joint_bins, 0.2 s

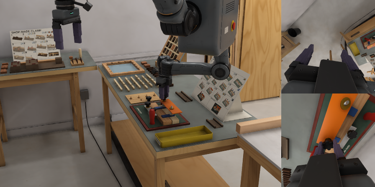R joints -10 9 -10 105 62 -98 142, 341 -301 111, 0 0 -100, 21 98 0, 34. L joints 0 135 4 111 -74 43 119, 371 466 593, 0 0 -100, 0 -100 0, 94. Torso joints 742. Base. Camera -460 1457 883, 45 -82 -36, -88 -47 -2

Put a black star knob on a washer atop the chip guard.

134 136 118 123 155 121 184 126 128 128 128 128 128 128 128 255 128 128 128 128
